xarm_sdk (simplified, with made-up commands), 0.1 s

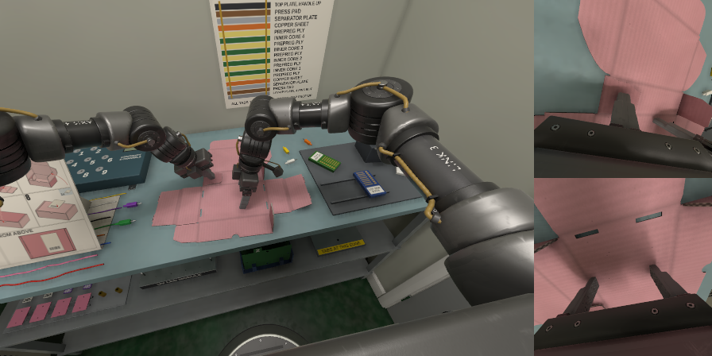R 553 -7 17, 1 26 -97, -100 5 0, 90. L 649 95 21, 25 -37 -89, -3 -93 38, 0. Base. Head -10 47. Camera 125 -14 539, 67 -12 -73, -17 -98 0
right.set_servo_cartesian([552.9, -6.7, 16.8, -179.9, 14.9, -92.7])
right.set_gripper_position(695)
left.set_servo_cartesian([648.9, 95.5, 21.5, 157.1, -14.0, 3.9])
left.set_gripper_position(0)
base.move(0.0, 0.0, 0.0)
head.move(-10.0, 47.0)

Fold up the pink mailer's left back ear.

right.set_servo_cartesian([552.3, -5.9, 6.8, -180.1, 14.9, -92.4])
right.set_gripper_position(699)
left.set_servo_cartesian([651.2, 96.2, 14.4, 157.2, -13.7, 3.8])
left.set_gripper_position(2)
